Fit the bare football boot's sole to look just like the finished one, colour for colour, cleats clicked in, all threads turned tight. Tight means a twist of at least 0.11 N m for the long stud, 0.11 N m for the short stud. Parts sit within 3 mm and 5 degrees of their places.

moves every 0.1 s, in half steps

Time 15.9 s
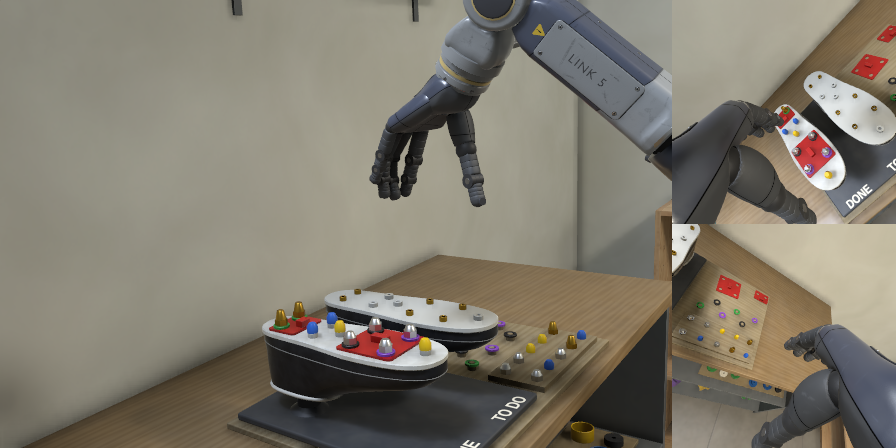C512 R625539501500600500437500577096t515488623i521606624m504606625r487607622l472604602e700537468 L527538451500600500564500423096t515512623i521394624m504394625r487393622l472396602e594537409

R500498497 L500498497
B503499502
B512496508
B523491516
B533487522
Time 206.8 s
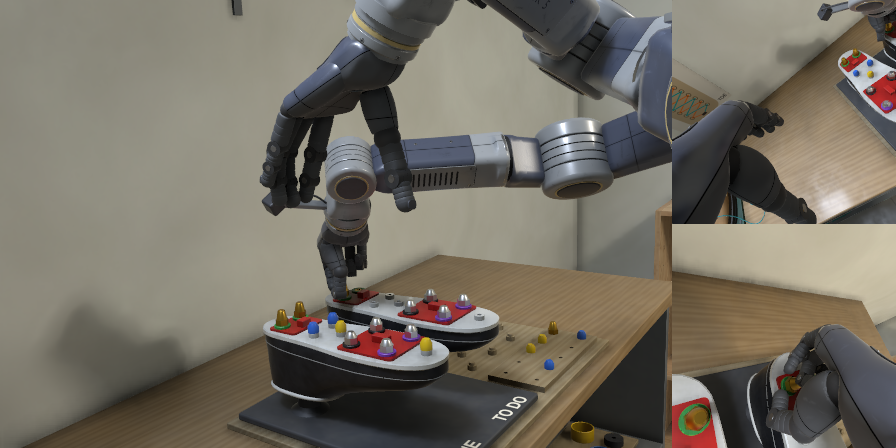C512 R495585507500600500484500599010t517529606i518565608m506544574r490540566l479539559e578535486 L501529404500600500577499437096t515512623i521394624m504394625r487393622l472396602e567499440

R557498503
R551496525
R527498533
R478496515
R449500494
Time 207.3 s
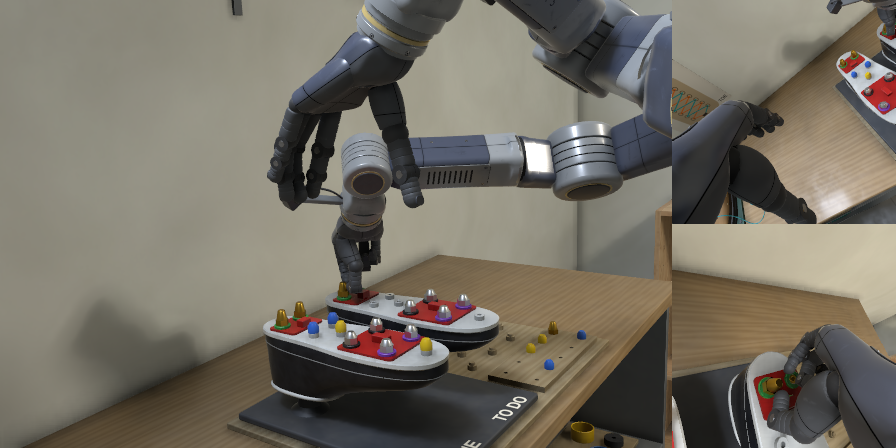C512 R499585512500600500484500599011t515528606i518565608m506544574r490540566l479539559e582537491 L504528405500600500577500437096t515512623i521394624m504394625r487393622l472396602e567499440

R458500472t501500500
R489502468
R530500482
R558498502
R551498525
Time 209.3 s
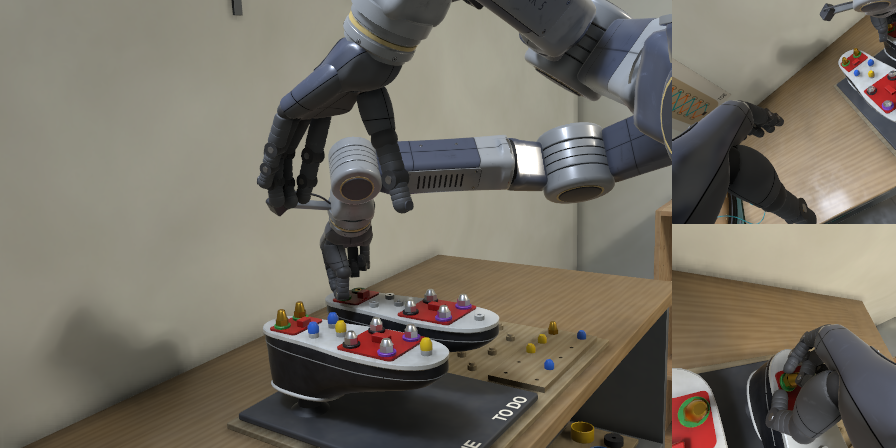C512 R496585507499600500483500598012t518529607i519567609m506544574r490540566l479539559e580537488 L501529404501600500577499437096t515512623i521394624m504394625r487393622l472396602e567499440

R551498525
R527500533
R477496517
R447500495
R458500472
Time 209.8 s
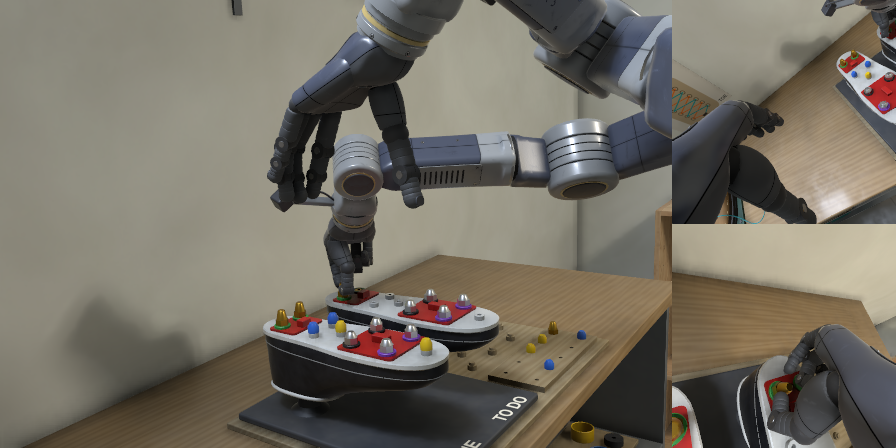C512 R496585511500600500484500599011t517528607i518565608m506544574r490540566l479539559e580536488 L503528405500600500577500437096t515512623i521394624m504394625r487393622l472396602e567499440

R490500466t502502499
R530500482e525514526
R558498505
R549498526
R536500541
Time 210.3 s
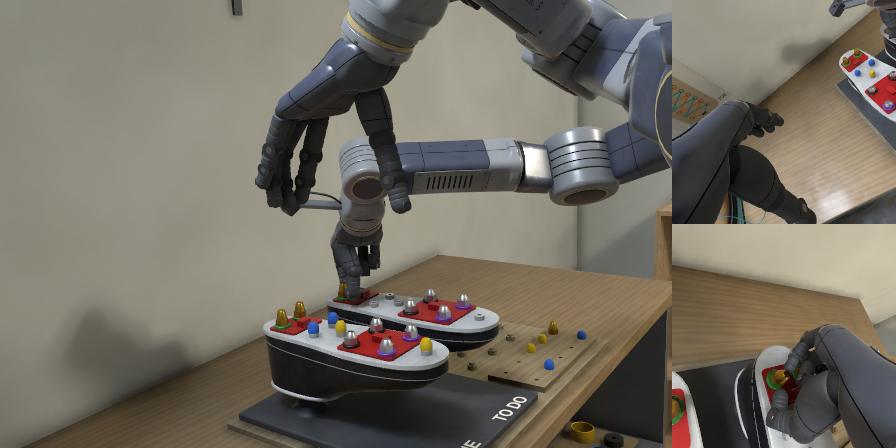C512 R501586510501600500484500599010t518529607i518565608m506544574r490540566l479539559e584539492 L501529405500600500577500437096t515512623i521394624m504394625r487393622l472396602e567499440

R485494516
R453498495
R458502472t501500500
R484502467
R528500482
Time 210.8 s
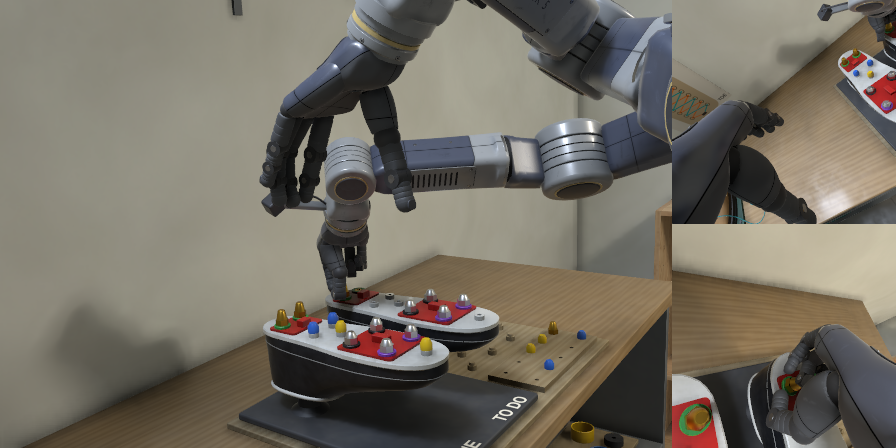C512 R495586507501600500484500599010t518529607i518565608m506544574r490540566l479539559e578536486 L501529404500600500577499437096t515512623i521394624m504394625r487393622l472396602e567499440

R557498503
R551498525
R524500530
R477496517
R447500495
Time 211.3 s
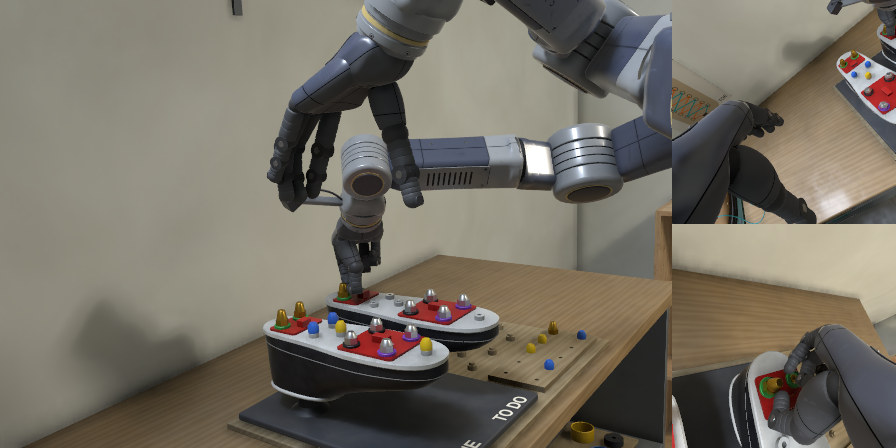C512 R499585512501600500484501599011t513528607i518565608m506544574r490540566l479539559e582538491 L504528405500600500577500437096t515512623i521394624m504394625r487393622l472396602e567499440

R459500473
R489500468t504501499e493494490
R530500482
R557498503
R549498526
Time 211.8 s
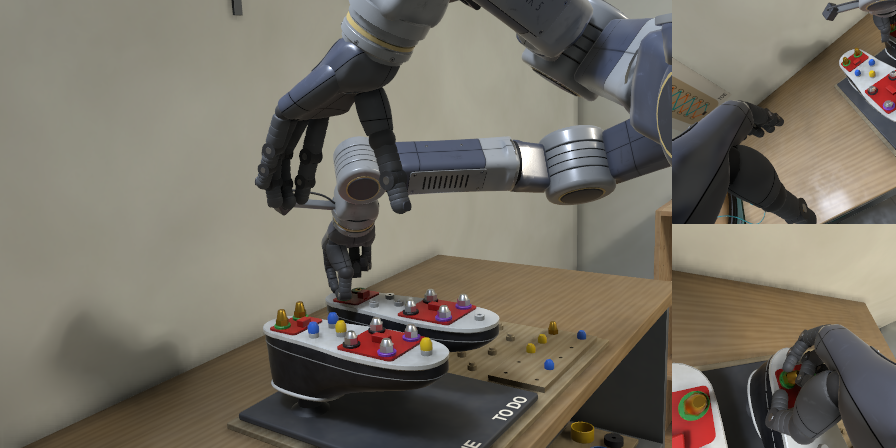C512 R497585507499600500482500598011t518529606i520566608m506544574r490540566l479539559e582538490 L500529404501600500578499437096t515512623i521394624m504394625r487393622l472396602e567499440

R536500541
R501498528
R465496503
R468498487t500501500
R491500483
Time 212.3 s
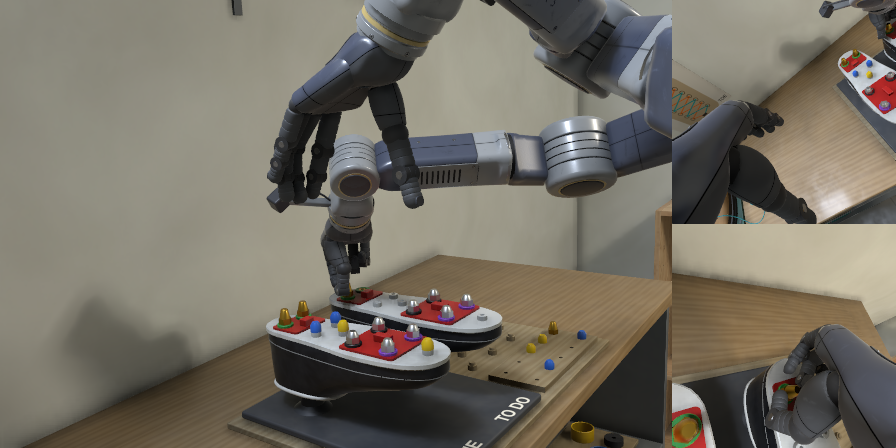C512 R496585510500600500484500599010t518528607i518564608m506544574r490540566l479539559e579535487 L503529405500600500577500436096t515512623i521394624m504394625r487393622l472396602e567499440

R512502490
R523500499
R520498502
hold
R504498498
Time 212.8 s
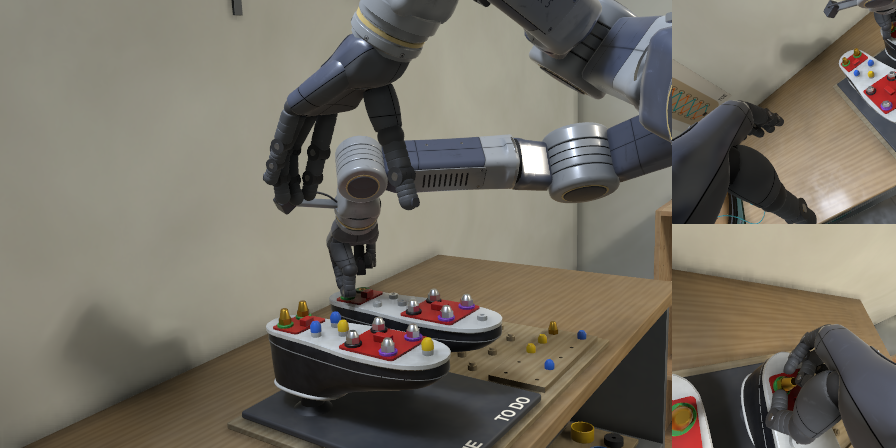C512 R498585510500600500484500599010t518529607i518564608m506544574r490540566l479539559e581537489 L503529405500600500577500437096t515512623i521394624m504394625r487393622l472396602e567499440

hold
R501500499500496500500i500501500
R501502499500476500500
R503504500500458500500e533512533
R503502500500468500500
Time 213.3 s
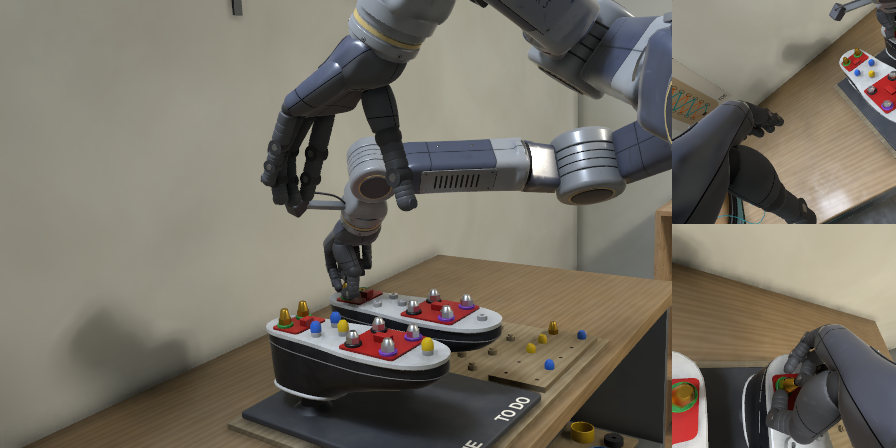C512 R498586510500600500465500594010t518529607i518565608m506543574r490540566l479539559e585539493 L502529405500600500577500437096t515512623i521394624m504394625r487393622l472396602e567499440

Rm500500501
hold
hold
Rt500504500i500496500
Rt500505500i501495500
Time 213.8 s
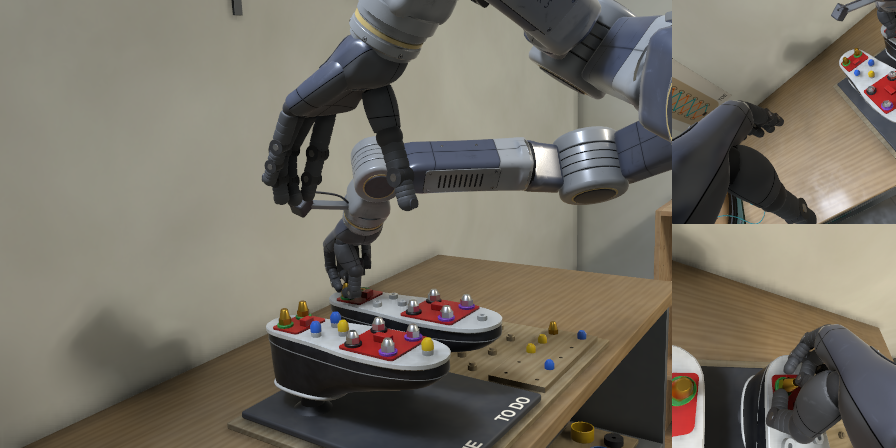C512 R498586510500600500463500593008t518531607i518564608m506543574r490540566l479539559e586539494 L502529405500600500577500437096t515512623i521394624m504394625r487393622l472396602e567499440

Ri501495500
Ri501495500
Ri500495500
Rt500502500i499500500
Rt500502498i500496498
Rt501510494i502488493m500500498r500500497l500500498
Rt502517489i504481488m500500497
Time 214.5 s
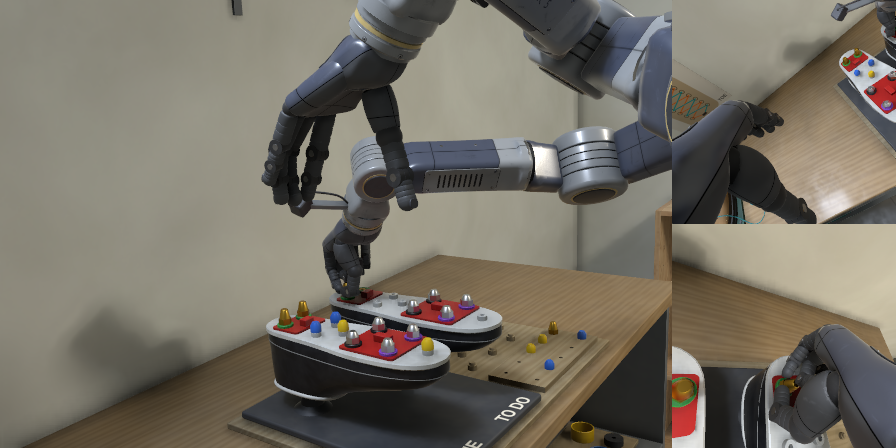C512 R498586510500600500463500593002t517534606i518559608m506543573r490540565l479539558e586539494 L502529405500600500577500437096t515512623i521394624m504394625r487393622l472396602e567499440

Rt503519488i505480486m500500497r500500497l501500497
R504498498500506500500t503521487i505479486m500500497r500500497
R507498498500530500500m500500497l501501497
R507498498500556500500m500500497r500500497
R507500498500568500500m500500497r500500497l500500498
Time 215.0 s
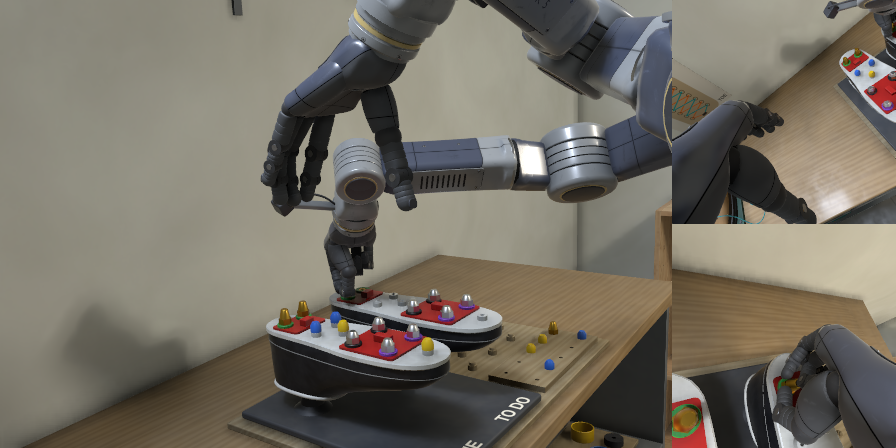C512 R497586510500600499490501599001t514535606i519557608m507544568r490540561l479540554e581537489 L502529405500600500577500437096t515512623i521394624m504394625r487393622l472396602e567499440

R508500497500566500500m500500497l500500498
R510498495501546499500m500500497r500501497l500500498
R513498495501520499500
Rt508519488i503487493m500501498r500501498l500501499
Rm500501498r500501499l500501499
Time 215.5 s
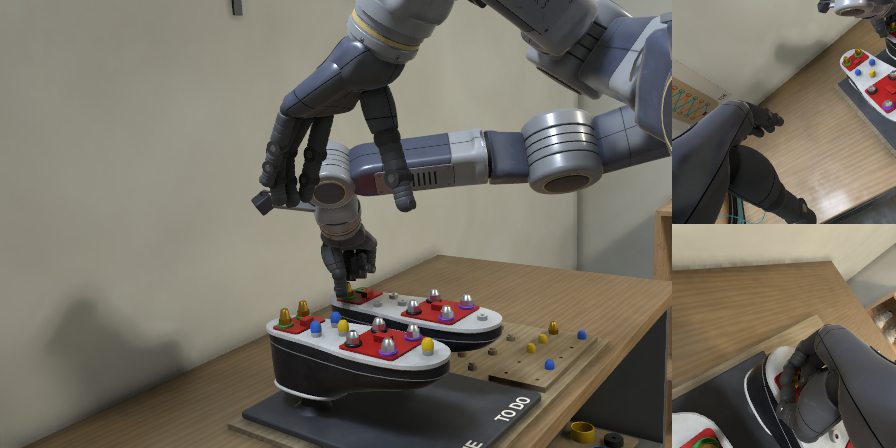C512 R497586509500600500516500599000t513539604i520548604m507544564r490541557l478540552e572532478 L502529404500600500577500437096t515512623i521394624m504394625r487393622l472396602e567499440

R507498501500500500500t507519489i503487492r500501499l500501499
Rt507521488i503485490m500501499r500501499l500501499
Rt508521487r500501499
Rt508521487i503485488r500501499
hold
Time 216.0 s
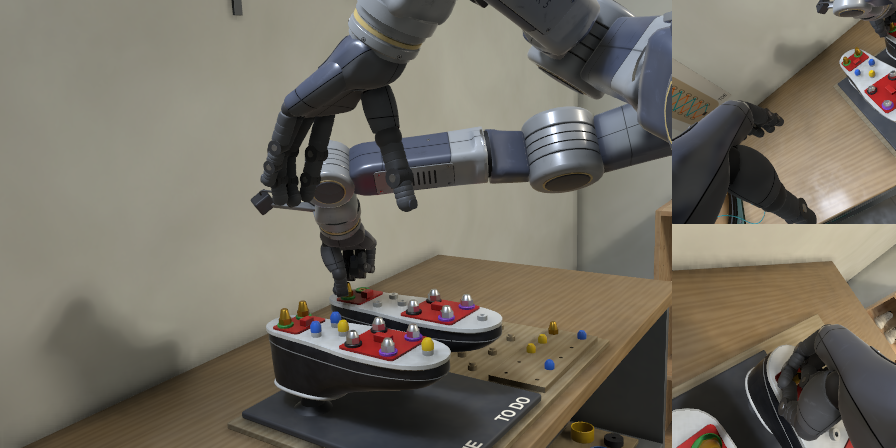C512 R496586508500600499516501599000t512543604i521544604m507545562r490543556l478542551e572531477 L502529404500600500577500437096t515512623i521394624m504394625r487393622l472396602e567499440

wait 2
Rt509518488i504489490
Rt508517488i503490490
Rt507511492i502497495m500500502r500500502l500499501
Rt505497499i500511502m500499503r500499504l501499503
Rt503485503i499523505m500499510r500498508l501498507
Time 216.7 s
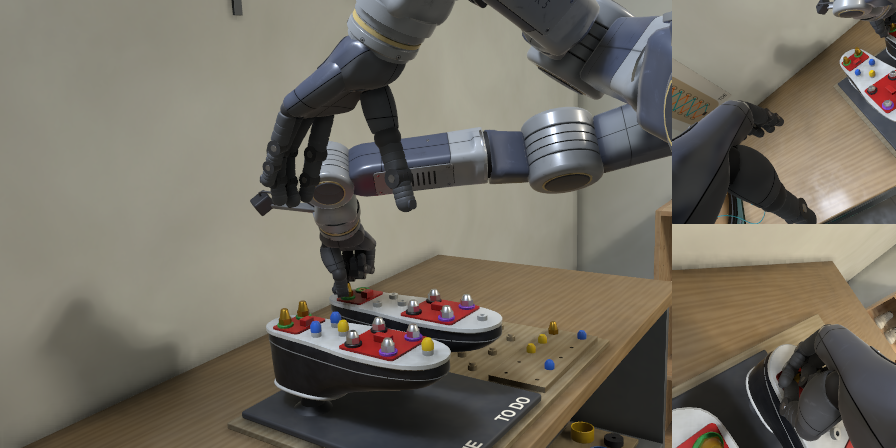C512 R497587508500600500516500599000t511542603i520548604m507545565r490542559l478540553e572531477 L502529404500600500577500437096t515512623i521394624m504394625r487393622l472396602e567499440

Rt503483504i498524505m500499506r500499505
Rt503487503i499519504m499500506l500499504
Rt502495500i498514503m499500504r500500502l500500502
Ri498506502l500500502
Rt502501500i499498500m500500503r500500502
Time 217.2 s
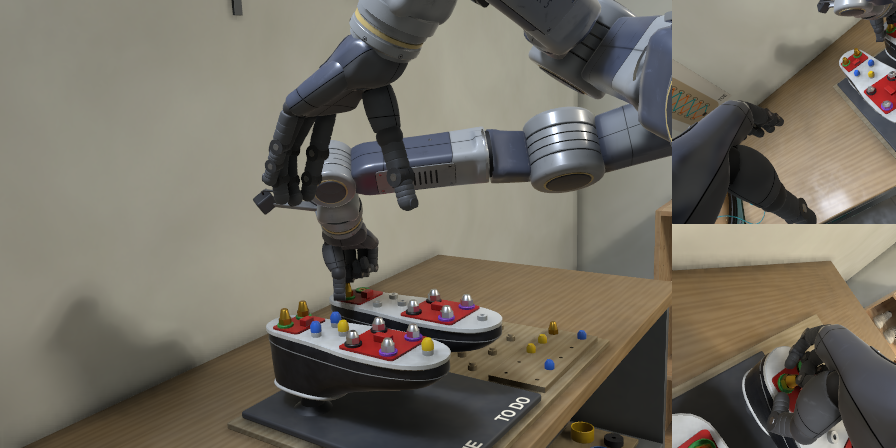C512 R497586509500600500516500599016t516527606i518571609m506543573r490541564l478539559e572531477 L502529405500600500577500437096t515512623i521394624m504394625r487393622l472396602e567499440

Rt501501500i499495499r500500502
Ri500495499m500500503r500499501
hold
Rt500501500
Rt501501500i500499500
Rm501501502
hold
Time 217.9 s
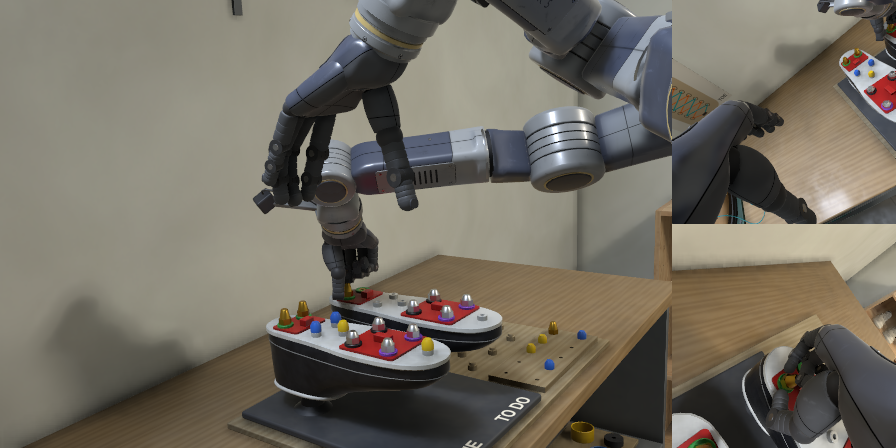C512 R497586509500600500516500599010t518529606i518565608m507543574r490540566l478539560e572531477 L502529405500600500577500437096t515512623i521394624m504394625r487393622l472396602e567499440

R504500498500498500500
R504498501500476500500
R507494504500450500500
R504490501501446501500
R490492493500470503500m499500500
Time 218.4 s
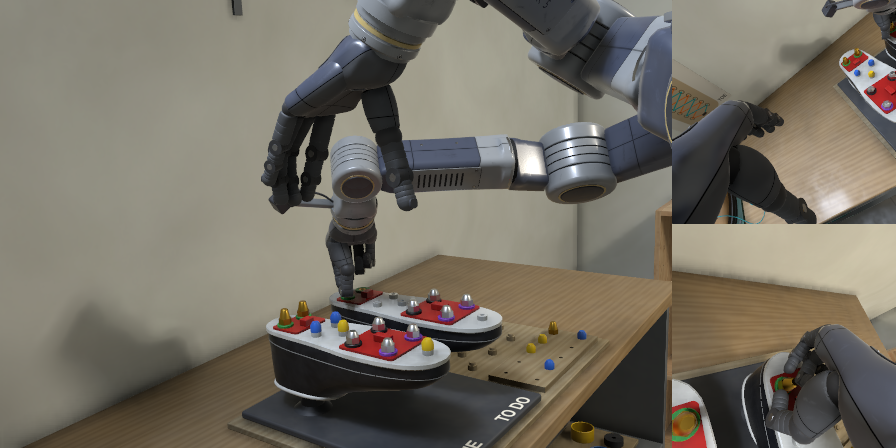C512 R497585509500600500485500599011t518529606i518565608m507544576r490540566l478539560e580537488 L502529405500600500577500437096t515512623i521394624m504394625r487393622l472396602e567499440

R480496487499490501500m499500499
R486498482
R508498486m500500499
R540498498
R552498515
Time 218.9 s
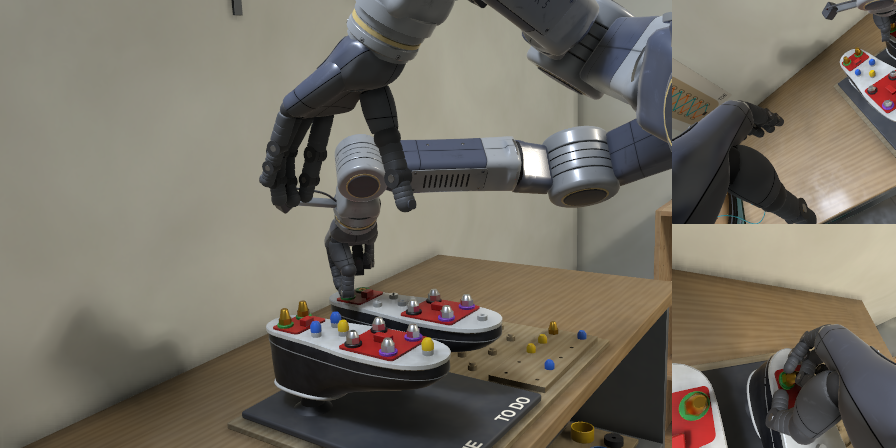C512 R498585506499600500482500598011t518529606i519566608m506544575r490540566l478539560e581539489 L502529404500600500577500437096t515512623i521394624m504394625r487393622l472396602e567499440

R537500531
R516500539
R487498526i498502501
R463496493
R473498473
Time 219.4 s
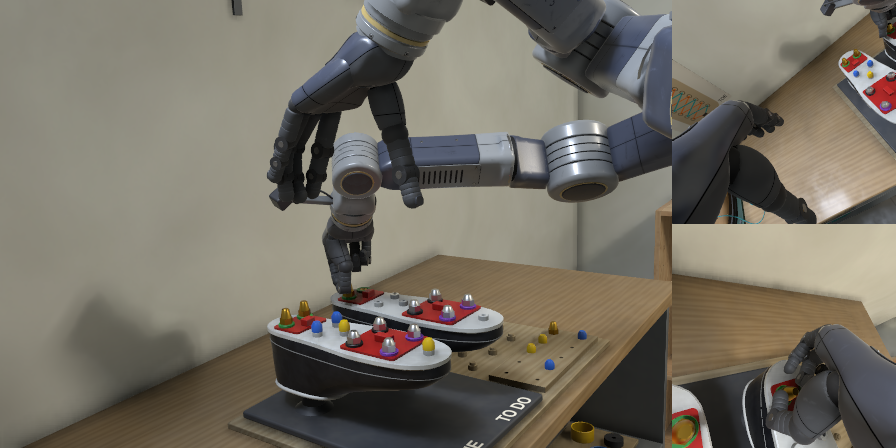C512 R496585511500600500484500599011t518529606i518565608m506544575r490540566l479539560e580537487 L503528405500600500577500436096t515512623i521394624m504394625r487393622l472396602e567499440

R500502467e497500497
R536500484e528518531
R555498502e540524542
R538498505
hold
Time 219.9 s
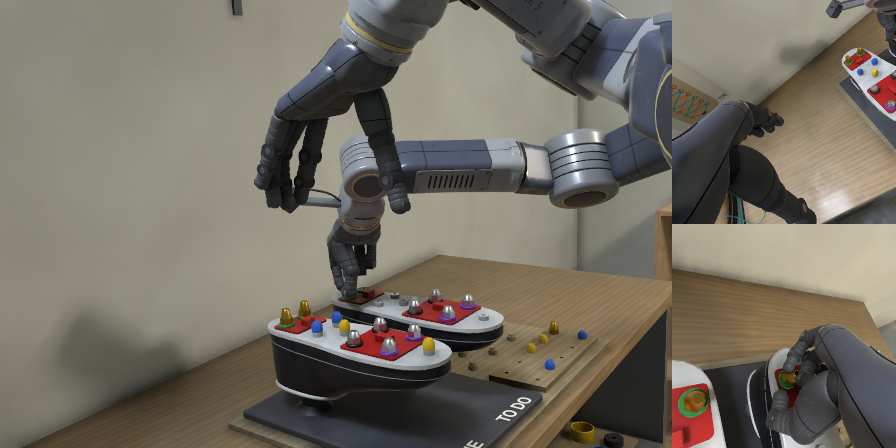C512 R498585507499600500482500598012t518529606i519567608m506544575r490540566l479539560e584539492 L500529404501600500578499437096t515512623i521394624m504394625r487393622l472396602e566499440

R530500506
hold
R533502517501508496500i498497499
R546502539500510494500i498496498
R543502551500512494500i498496498
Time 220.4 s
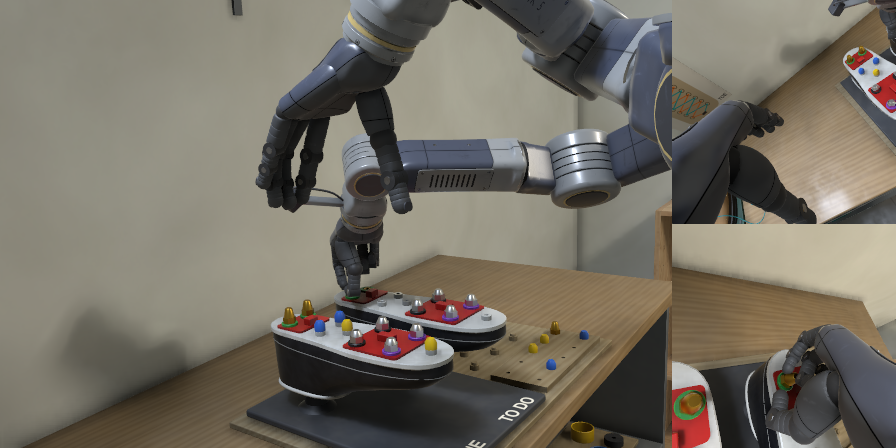C512 R501585510501600500483500599010t518529606i519564607m506544575r490540566l479539560e585540493 L501529404501600500577500437096t515512623i521394624m504394625r487393622l472396602e567499440

R512502538i497499499
R470500497i499501500
R469500474i500501501
R494502468t501502500i500501501
R532500483t500501500i500501501
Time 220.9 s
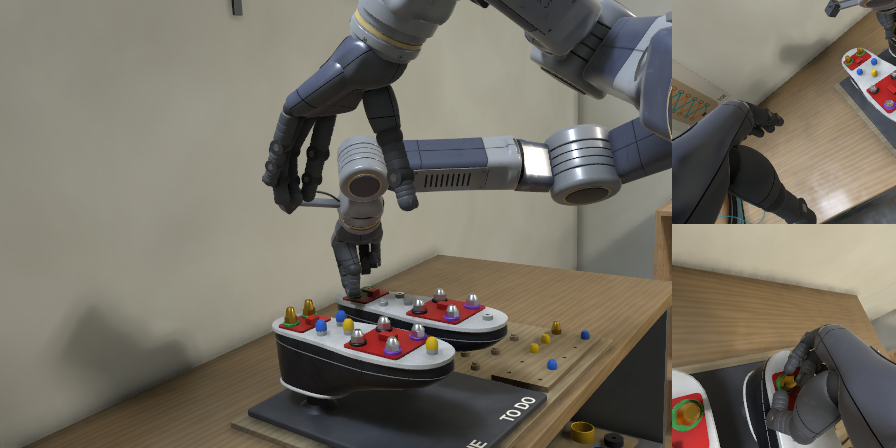C512 R500585509501600500486500599011t518529606i518566608m506544575r490540566l479539560e582538489 L502529405500600500577499437096t515512623i521394624m504394625r487393622l472396602e567499440

R551498506
R541500524
R505500527
R464498513
R449500491
